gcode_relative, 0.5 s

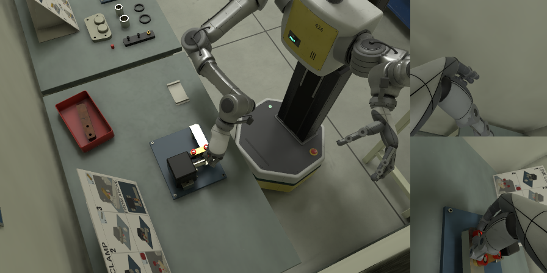R 645 117 73, 22 -23 -95, 72 69 0, 4, tips 17 37 122, 18 66 123, 7 48 68, -11 47 60. L 448 479 441, 89 2 -45, 10 -98 15, 104, tips 9 10 133, 25 -112 135, 6 -113 135, -11 -113 131. Base. Camera 1030 559 1282, -30 -38 -87, -81 59 3

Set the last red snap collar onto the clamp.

T1 G91 G1 X-0.6 Y0.4 Z-1.0 A0.0 B0.0 C0.0 S0.0
T1 M100 (thumb) -1.0 -4.2 1.7
T1 M100 (index) -1.2 3.8 2.4
